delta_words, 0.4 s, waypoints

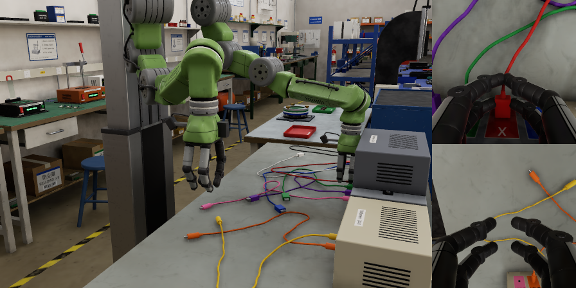R -28 296 816, 0 100 0, 41 0 91, 18, tips 18 -17 147, 18 17 147, -18 17 147, -18 -17 147. L 409 438 1216, -3 100 -1, 41 2 91, 0, tips 18 4 146, 18 -5 146, -18 -17 146, -18 15 146. Base. Camera 487, 0 25 97, 100 2 0

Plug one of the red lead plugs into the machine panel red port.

R right 0 tipaway 0 close 1t500499500i500501500m500500500r500500500 L left 2 up 6 away 1 tipaway 0 open 31t500519501i500482501m500494501r500508501
